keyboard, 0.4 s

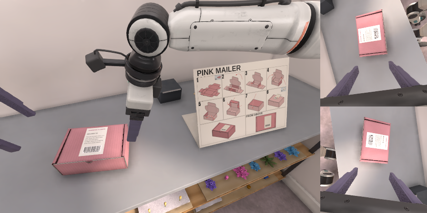R -78 305 296, -24 95 19, -6 -20 98, 100. L -375 305 261, 18 96 23, 15 21 -97, 96. Base. Camera 501, 0 65 76, 100 0 0

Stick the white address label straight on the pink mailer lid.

R> d2 r1 L> f1 z4
